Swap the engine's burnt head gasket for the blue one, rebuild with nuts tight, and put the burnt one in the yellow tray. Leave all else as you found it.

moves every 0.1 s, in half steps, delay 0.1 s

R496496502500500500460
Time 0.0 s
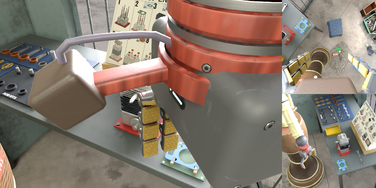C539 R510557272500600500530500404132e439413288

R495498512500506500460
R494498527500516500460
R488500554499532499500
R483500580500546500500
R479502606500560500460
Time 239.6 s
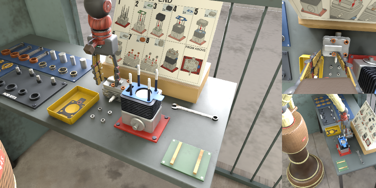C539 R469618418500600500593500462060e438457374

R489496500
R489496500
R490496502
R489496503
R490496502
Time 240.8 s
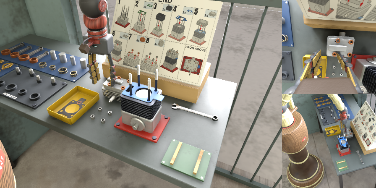C539 R466618420500600500593500462060e436457376

R503482497
R503472503
R513474518500498500500
R524486533500494500500
R534496545500494500500
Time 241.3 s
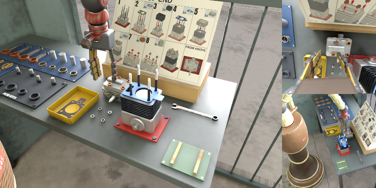C539 R468614422500600500593500463060e436455375

R537498551500494500500
R527506536500496500500
R513510518501496499500
R503508503
hold
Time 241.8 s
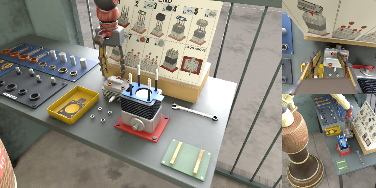C539 R474616431500600500595500467060e439461379

hold
hold
hold
R499500499
R499502499
R499504499
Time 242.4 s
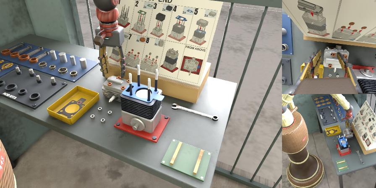C539 R475616431500600500595500467060e439462379

R499504499
R500504497
hold
hold
hold
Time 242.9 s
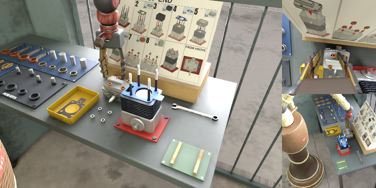C539 R475618431500600500595500467060e439463379

R493496499
R490496502
R487496502
R490496502
R493496499
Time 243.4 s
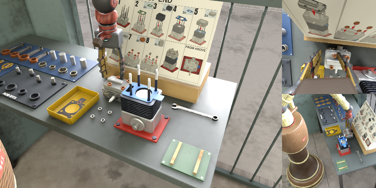C539 R473618432501600500595500467060e438463380

hold
hold
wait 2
R497496497
R496496496
hold
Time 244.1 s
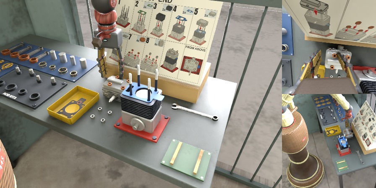C539 R473618432500600500595500467060e438463380

R497494494
hold
R497496497
hold
hold
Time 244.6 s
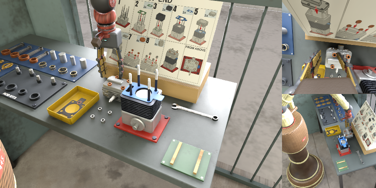C539 R472618431500600500595500467060e438462380

hold
R498496496500500500512
hold
hold
hold
hold
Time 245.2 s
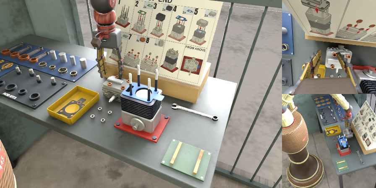C539 R472618431500600500595500467064e438462380

hold
R499496499500498500500
R496496496500484500500
R493496493500470500500
R491496489500460500500
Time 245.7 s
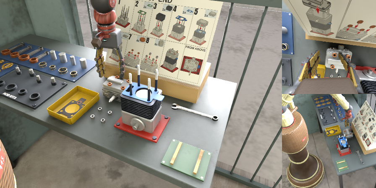C539 R472618431500600500596500471072e438462380

R494496489500460500500
R497496489500460500500
R500496489500460500500
R500496489500460500500
R500496489500460500500
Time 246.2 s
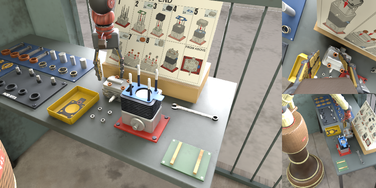C539 R471618429500600500600500509072e438461379

R501496490500460500500
R501496490500464500500
R501496493501476499500
hold
hold
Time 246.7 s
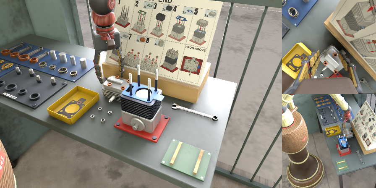C539 R471618427500600500593500536072e438461378

hold
hold
R497496497500500500492
hold
hold
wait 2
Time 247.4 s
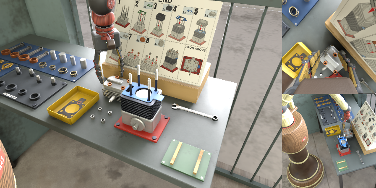C539 R471618427500600500593499536067e438461378

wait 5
R500496497
R503494497
R503484497
R504474498501502501500
R514474497501512501500
